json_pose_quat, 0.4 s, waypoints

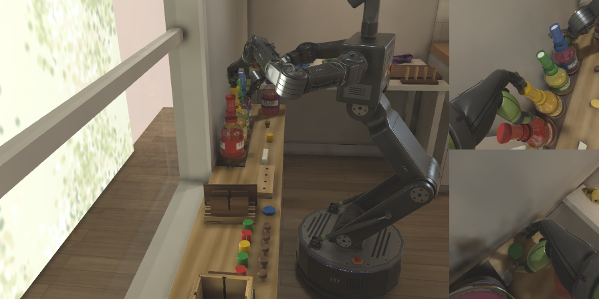R 653 -88 48, 14 14 -98, 70 -71 0, 61, tips 14 9 125, 24 85 126, 7 85 125, -10 40 66, -21 39 59. L 467 264 299, 6 -2 -100, -94 34 -6, 60, tips 15 -8 124, 24 -84 124, 5 -83 123, -10 -40 66, -21 -39 59. Base. Camera -291 1777 825, 44 -79 -44, -88 -47 -4
{"right": {"position": [0.653, -0.088, 0.048], "rotation": [0.039, -0.920, -0.379, -0.090], "gripper": 0.061, "thumb": [0.014, 0.009, 0.125], "index": [0.024, 0.085, 0.126], "middle": [0.007, 0.085, 0.125], "ring": [-0.010, 0.040, 0.066], "little": [-0.021, 0.039, 0.059]}, "left": {"position": [0.467, 0.264, 0.299], "rotation": [0.017, -0.574, 0.818, -0.027], "gripper": 0.060, "thumb": [0.015, -0.008, 0.124], "index": [0.024, -0.084, 0.124], "middle": [0.005, -0.083, 0.123], "ring": [-0.010, -0.040, 0.066], "little": [-0.021, -0.039, 0.059]}, "base": [0.000, 0.000, 0.000]}

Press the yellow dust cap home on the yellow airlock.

{"right": {"position": [0.654, -0.088, 0.046], "rotation": [0.039, -0.920, -0.379, -0.089], "gripper": 0.059, "thumb": [0.015, 0.011, 0.125], "index": [0.024, 0.082, 0.126], "middle": [0.007, 0.083, 0.125]}, "left": {"position": [0.464, 0.265, 0.276], "rotation": [-0.002, -0.574, 0.819, -0.003], "gripper": 0.062, "index": [0.023, -0.085, 0.126], "middle": [0.007, -0.087, 0.126]}}
